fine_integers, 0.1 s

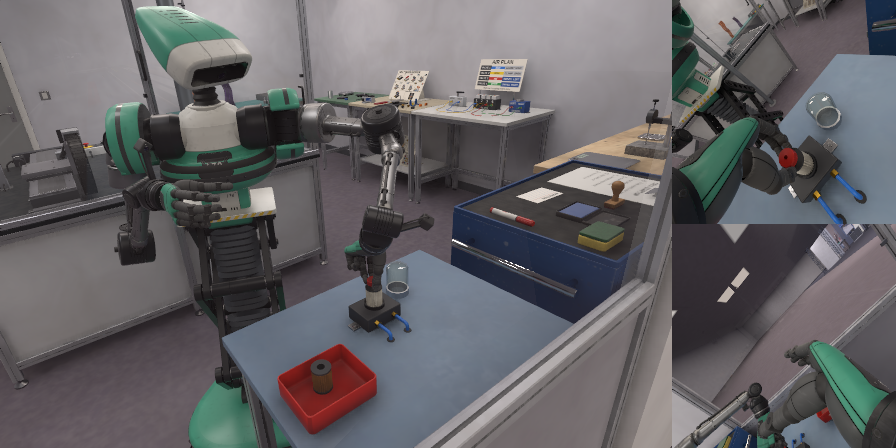R 420 37 353, 16 99 -4, 98 -15 8, 96, tips 15 -12 123, 21 106 124, 4 106 125, -13 107 122, -28 104 102. L 429 329 101, 0 -2 -100, 100 9 0, 22, tips 15 -28 124, 24 -67 125, 7 -63 125, -10 -43 56, -22 -41 51. Base. Camera 1204 127 611, -90 15 -41, 20 98 -7
42005,3701,35311,-13189,-12268,-13633,9600,1495,-1206,12306,2111,10565,12424,395,10633,12532,-1254,10669,12163,-2814,10436,10222,42918,32925,10139,21137,23093,-211,2178,1548,-2838,12416,2366,-6688,12540,661,-6344,12452,-992,-4311,5578,-2179,-4138,5105,0,0,0

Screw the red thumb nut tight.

41989,3627,35322,-13187,-12264,-13634,9600,1492,-1200,12307,2112,10562,12425,393,10631,12533,-1256,10666,12164,-2814,10434,10224,42896,32902,10209,21239,23006,-210,670,1591,-4357,11936,2238,-5842,12285,583,-5726,12172,-1022,-4252,5581,-2118,-4095,5146,-9,-1,0
